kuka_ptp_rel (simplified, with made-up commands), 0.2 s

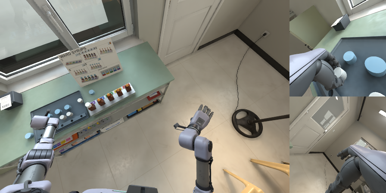R joints -26 7 135 139 58 -140, 390 -304 244, 37 -38 -85, 75 -42 52, 96, tips 15 -12 123, 26 105 124, 5 106 125, -16 106 122, -40 102 103. L joints 3 39 37 3 -42 89, 257 766 33, 0 0 -100, 8 -100 0, 27, tips 15 -26 124, 22 -67 126, 5 -68 125, -11 -40 64, -27 -38 58. Torso joints 609. Base. Camera 216 6 916, 36 4 -93, 10 -99 0

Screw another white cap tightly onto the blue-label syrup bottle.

L: GRIP(11.5)
L: SET_thumb({thumb_x 0.5, thumb_y -2.5, thumb_z -0.8})
L: SET_index({index_x -0.5, index_y 1.2, index_z -0.6})
L: SET_middle({middle_x 0.0, middle_y 1.1, middle_z -0.6})
L: SET_ring({ring_x 0.0, ring_y 0.0, ring_z -1.4})
